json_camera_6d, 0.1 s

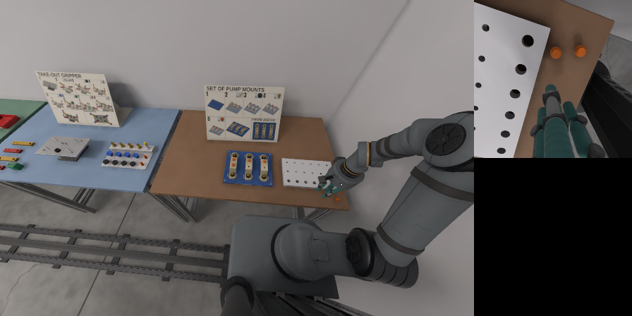R 395 152 722, -1 55 83, 82 49 -31, 27. Base. Head 5 56. Camera 1586, 0 -56 -83
{"arm": {"position": [0.395, 0.152, 0.722], "rotation": [0.575, -0.677, 0.459, 0.818, 0.486, -0.309], "gripper": 0.027}, "base": [0.000, 0.000, 0.000], "head": [0.086, 0.977]}

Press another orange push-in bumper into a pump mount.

{"arm": {"position": [0.444, 0.167, 0.717], "rotation": [0.574, -0.683, 0.451, 0.819, 0.477, -0.320], "gripper": 0.027}, "base": [0.000, 0.000, 0.000], "head": [0.085, 0.977]}
